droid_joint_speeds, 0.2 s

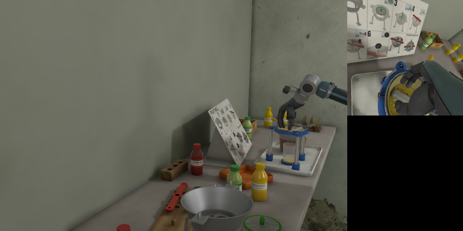R joints 60 26 -51 87 39 -81 42, 658 -56 182, -4 7 -100, 100 7 -3, 35, tips 15 22 124, 23 71 125, 6 72 125, -10 40 65, -21 39 59. Torso joints 732. Base. Camera -640 843 540, 94 -27 -20, -28 -96 -1

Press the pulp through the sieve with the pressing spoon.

[0.01, -0.08, -0.09, 0.00, -0.30, -0.14, 0.30, 0.64, 0.000, 0.000, 0.000, 0.000, 0.000, 0.000, 0.000, 0.000, 0.000, 0.000, 0.000, 0.000, 0.000, 0.000, 0.000, 0.000, 0.000, 0.000, 0.00]
